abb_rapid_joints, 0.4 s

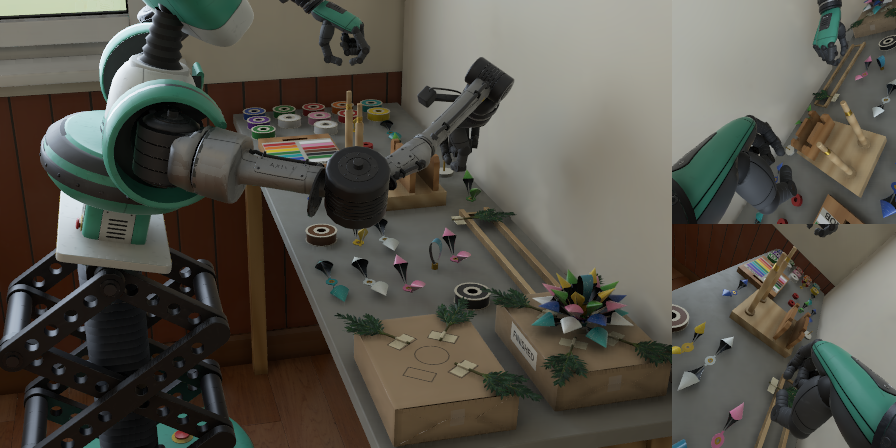R joints 93 30 -61 73 102 -86 -50, 594 -75 146, 0 0 -100, -1 100 0, 7, tips 17 31 106, 18 63 108, 6 44 74, -10 40 66, -21 39 60. L joints 142 84 -100 121 100 -69 10, 479 261 255, 9 -4 -100, -86 50 -10, 6, tips 17 -32 107, 18 -62 108, 6 -43 74, -10 -40 66, -21 -39 60. Torso joints 152. Base. Camera 17 -1592 774, 21 88 -42, 97 -23 0
T_ROB_R: MoveAbsJ [93.0,30.2,-60.6,72.7,102.0,-85.5,-49.6], vmax, fine, tool0;
T_ROB_R: g_MoveTo 6.8;
T_ROB_R: Set_thumb [17.4,31.5,106.1];
T_ROB_R: Set_index [17.7,62.7,107.9];
T_ROB_R: Set_middle [6.4,43.7,73.8];
T_ROB_R: Set_ring [-9.9,40.0,65.9];
T_ROB_R: Set_little [-21.3,39.3,60.0];
T_ROB_L: MoveAbsJ [142.1,84.0,-100.0,121.5,100.4,-69.4,10.4], vmax, fine, tool0;
T_ROB_L: g_MoveTo 5.6;
T_ROB_L: Set_thumb [17.1,-32.1,106.9];
T_ROB_L: Set_index [17.8,-62.0,107.8];
T_ROB_L: Set_middle [6.1,-43.4,74.1];
T_ROB_L: Set_ring [-10.2,-40.4,65.9];
T_ROB_L: Set_little [-21.2,-38.9,59.5];
Set_torso [152.2];
Set_base [0.0,0.0,0.0];

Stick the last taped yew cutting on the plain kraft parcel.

T_ROB_R: MoveAbsJ [92.5,23.8,-62.0,63.7,99.8,-83.5,-53.7], vmax, fine, tool0;
T_ROB_R: g_MoveTo 6.9;
T_ROB_R: Set_thumb [17.3,31.3,106.2];
T_ROB_R: Set_index [17.6,62.9,107.9];
T_ROB_R: Set_middle [5.7,43.8,73.5];
T_ROB_R: Set_ring [-9.9,40.0,66.0];
T_ROB_R: Set_little [-21.1,39.4,60.1];
T_ROB_L: MoveAbsJ [142.1,84.0,-100.0,121.4,100.4,-69.3,10.3], vmax, fine, tool0;
T_ROB_L: g_MoveTo 5.9;
T_ROB_L: Set_thumb [17.3,-31.7,106.4];
T_ROB_L: Set_index [17.7,-61.9,107.7];
T_ROB_L: Set_middle [6.1,-43.5,74.3];
T_ROB_L: Set_ring [-10.3,-40.6,65.5];
T_ROB_L: Set_little [-21.1,-39.2,59.2];
